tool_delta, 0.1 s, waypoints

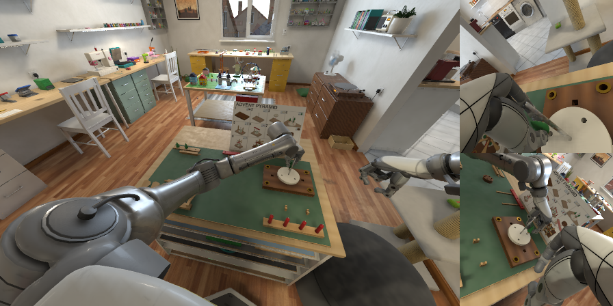R 451 406 295, 0 100 0, -42 0 91, 6, tips 17 35 123, 18 67 124, 7 47 80, -11 44 71. L 307 553 542, 1 100 2, -94 2 -34, 4, tips 16 -36 134, 18 -64 135, 7 -48 68, -11 -46 60. Base. Camera 648, 0 66 75, 100 0 0

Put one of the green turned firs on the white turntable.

R500500500500500500499t500501500i500499500m500500500r500500500 L502500506498499500496t501489496i501511496m500500500r500500500 B500500500
